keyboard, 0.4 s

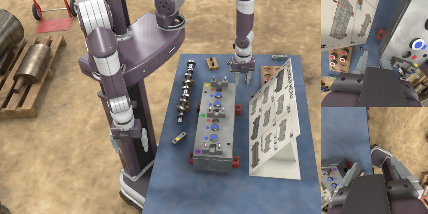R -220 965 803, 0 100 -1, -100 0 6, 94. L 240 1048 1205, 0 100 0, -100 0 1, 39. Base. Camera 1196, -8 69 72, 99 12 0

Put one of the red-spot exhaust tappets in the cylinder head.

L> d72 f37 w44 e8
